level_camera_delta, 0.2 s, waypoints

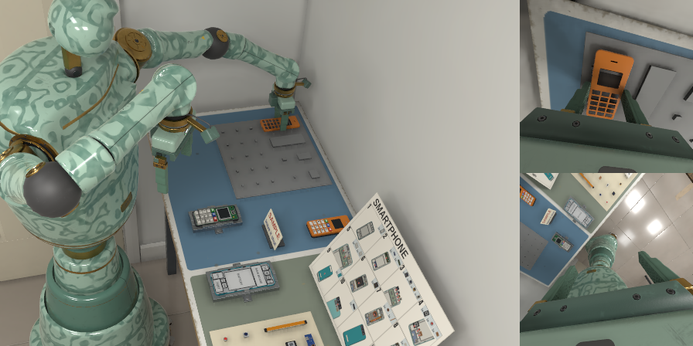R -105 955 998, -1 100 0, -31 0 -95, 110. L 172 1439 1760, 0 100 0, 27 0 -96, 56. Base. Camera 1465, 5 69 72, 100 -7 0

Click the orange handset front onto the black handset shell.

R500500500 L500493499500500500489 B500500500
